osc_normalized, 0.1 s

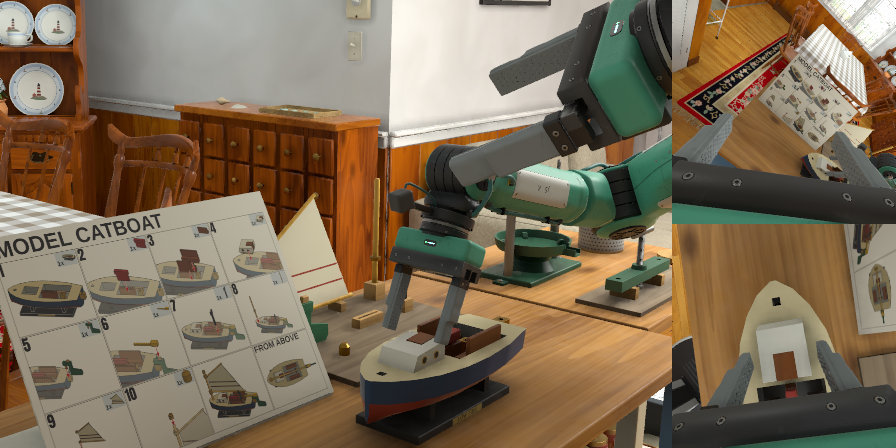R 559 -159 126, 21 36 -91, 87 -49 1, 70. L 466 318 450, 83 -36 -43, -17 -89 42, 110. Camera 450 995 527, 18 -96 -23, -98 -19 2

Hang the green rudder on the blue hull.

[0.041, -0.081, 0.077, 0.000, 0.000, 0.000, -0.11, 0.000, 0.000, 0.000, 0.000, 0.000, 0.000, -1.00]
